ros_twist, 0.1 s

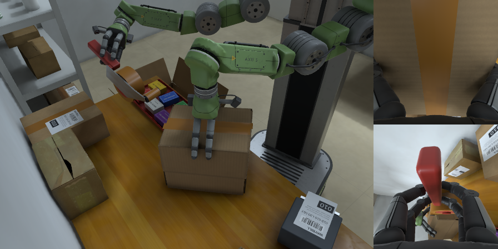R 567 -461 1045, 85 49 -18, 0 -34 -94, 15, tips 18 -15 146, 18 16 145, -18 17 145, -18 -14 147. L 566 -67 922, -1 -1 -100, 89 45 -1, 126, tips 19 97 130, 18 -103 128, -18 -102 129, -18 103 127. Base. Camera 1056 298 1536, -54 -49 -69, -62 78 -7

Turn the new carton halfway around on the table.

right_twist: {linear: {x: 0.000, y: 0.000, z: 0.000}, angular: {x: 0.00, y: 0.00, z: 0.00}}
right_gripper: {position: 0.000}
right_thumb: {thumb_x: 0.000, thumb_y: 0.000, thumb_z: 0.000}
right_index: {index_x: 0.000, index_y: 0.012, index_z: 0.012}
right_middle: {middle_x: 0.000, middle_y: 0.000, middle_z: 0.000}
right_ring: {ring_x: 0.000, ring_y: 0.000, ring_z: 0.000}
left_twist: {linear: {x: -0.003, y: 0.004, z: -0.005}, angular: {x: 0.00, y: 0.02, z: -1.35}}
left_gripper: {position: 0.126}
left_thumb: {thumb_x: 0.000, thumb_y: 0.000, thumb_z: 0.000}
left_index: {index_x: 0.000, index_y: 0.000, index_z: 0.000}
left_middle: {middle_x: 0.000, middle_y: 0.000, middle_z: 0.000}
left_ring: {ring_x: 0.000, ring_y: 0.000, ring_z: 0.000}
cmd_vel: {linear: {x: 0.000, y: 0.000}, angular: {z: 0.00}}
